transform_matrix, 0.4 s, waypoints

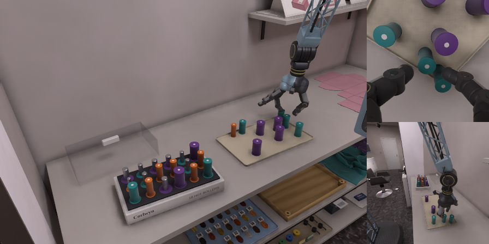R 716 -321 101, 7 3 -100, 87 49 7, 41, tips 0 -33 176, 30 123 159, 0 31 178, -30 119 162. Camera -17 663 750, 74 -43 -52, -53 -85 -5
matrix: -0.493 0.867 0.066 0.716 0.870 0.492 0.034 -0.321 -0.003 0.074 -0.997 0.101; gripper: 0.041; thumb: 0.000 -0.033 0.176; index: 0.030 0.123 0.159; middle: 0.000 0.031 0.178; ring: -0.030 0.119 0.162

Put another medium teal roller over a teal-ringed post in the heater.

matrix: -0.493 0.867 0.067 0.716 0.870 0.492 0.033 -0.321 -0.004 0.074 -0.997 0.075; thumb: 0.000 -0.034 0.175; index: 0.030 0.125 0.156; ring: -0.030 0.121 0.160
